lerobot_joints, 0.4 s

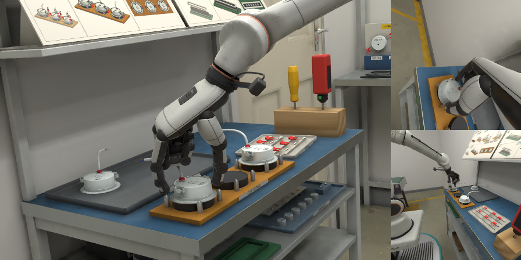R joints -36 -4 118 -6 34 -32, 499 322 60, 13 -14 -98, 60 80 -3, 53, tips 21 15 177, 21 117 179, 9 62 105, -14 57 93, -30 57 83. Torso joints 288. Base. Camera -223 966 372, 72 -66 -22, -69 -72 -9
{"j1.pos": -35.8, "j2.pos": -4.4, "j3.pos": 117.6, "j4.pos": -6.2, "j5.pos": 34.3, "j6.pos": -31.9, "grip.pos": 39, "thumb_x.pos": 21.4, "thumb_y.pos": 15.3, "thumb_z.pos": 177.1, "index_x.pos": 21.3, "index_y.pos": 117.4, "index_z.pos": 178.6, "middle_x.pos": 8.8, "middle_y.pos": 61.9, "middle_z.pos": 104.9, "ring_x.pos": -13.9, "ring_y.pos": 57.4, "ring_z.pos": 92.9, "little_x.pos": -30.4, "little_y.pos": 56.5, "little_z.pos": 83.1, "t1.pos": 287.6, "forward.pos": 0.0, "left.pos": 0.0, "turn_left.pos": 0.0}

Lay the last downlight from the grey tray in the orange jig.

{"j1.pos": -36.1, "j2.pos": -1.3, "j3.pos": 110.1, "j4.pos": -15.1, "j5.pos": 36.7, "j6.pos": -22.4, "grip.pos": 45, "thumb_x.pos": 21.4, "thumb_y.pos": 9.1, "thumb_z.pos": 176.1, "index_x.pos": 21.1, "index_y.pos": 123.7, "index_z.pos": 177.6, "middle_x.pos": 8.8, "middle_y.pos": 61.8, "middle_z.pos": 105.5, "ring_x.pos": -14.0, "ring_y.pos": 57.4, "ring_z.pos": 92.9, "little_x.pos": -30.2, "little_y.pos": 55.4, "little_z.pos": 84.6, "t1.pos": 287.6, "forward.pos": -0.1, "left.pos": 0.1, "turn_left.pos": 0.0}
